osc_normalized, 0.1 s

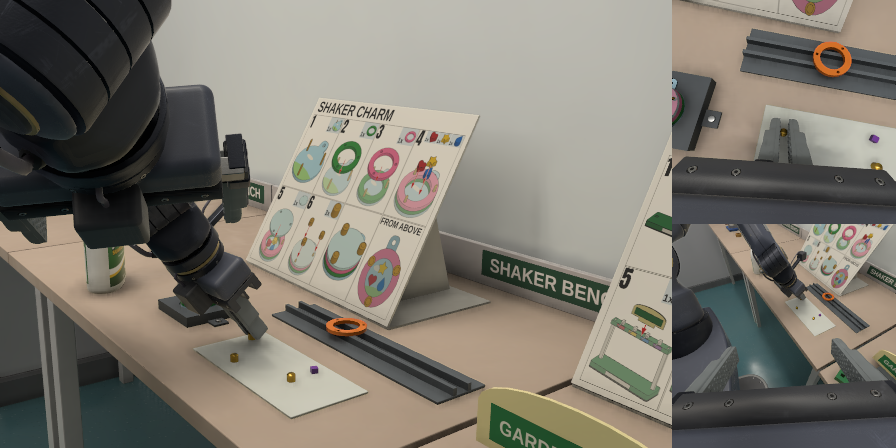R 279 -92 266, 25 82 -51, 96 -25 8, 110. L 478 288 26, 56 18 -81, 31 -95 0, 9. Camera 200 -570 370, 40 89 -23, 91 -41 1

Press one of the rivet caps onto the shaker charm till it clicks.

[0.000, 0.000, 0.000, 0.000, 0.000, 0.000, -1.00, 0.002, 0.002, 0.060, 0.000, 0.000, 0.000, 1.00]
